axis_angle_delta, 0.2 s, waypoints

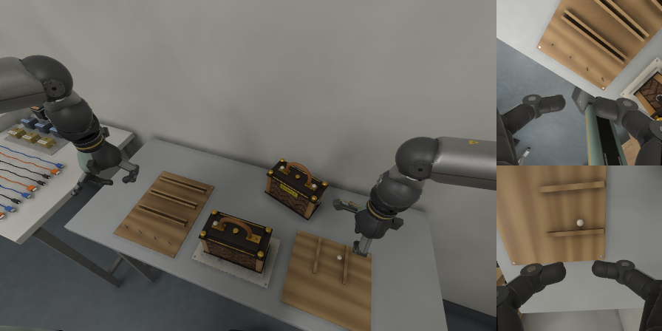R 424 -265 159, -1 0 -100, 97 -26 -1, 24, tips 0 -22 129, 23 102 130, 0 20 131, -23 102 129. L 483 401 253, 0 0 -100, 27 -96 0, 25, tips 0 22 129, 23 -98 133, 0 -21 131, -23 -103 129. Base. Camera 132 6 760, 66 6 -75, 9 -100 0

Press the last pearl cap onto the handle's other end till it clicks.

right position: 0.0 0.0 -6.0; rotation: -0.78 -0.62 0.09 0.1; gripper: 2.4; thumb: 0.0 -0.1 -0.1; index: 0.0 -0.1 0.0; middle: 0.0 0.0 0.0; ring: 0.0 0.0 0.0
left position: 0.1 0.1 -0.1; rotation: 0.93 0.22 -0.30 0.2; gripper: 2.6; thumb: 0.0 0.0 0.0; index: 0.0 -0.4 -0.4; middle: 0.0 0.0 -0.1; ring: 0.0 0.0 0.0
base: 0.0 0.0 0.0
